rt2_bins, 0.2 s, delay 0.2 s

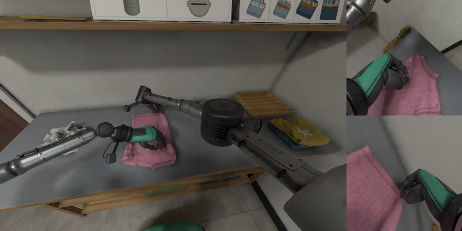R 694 -3 828, 7 -41 -91, 98 19 -1, 7, tips 14 37 123, 22 57 125, 4 62 125, -13 61 122, -29 63 110. L 437 2 833, 4 -37 -93, -9 92 -37, 9, tips 15 -35 123, 21 -58 125, 4 -60 126, -13 -60 122, -29 -63 110. Base. Head -9 34. Camera 151 -13 1282, 72 -12 -68, -15 -99 2

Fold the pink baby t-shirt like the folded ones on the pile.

0 129 130 128 128 128 128 181 128 131 128 128 126 128 128 127 128 128 128 128 128 128 128 129 131 128 128 128 128 180 128 128 128 128 129 128 128 128 128 128 128 128 128 127 128 128 128 128 128 128
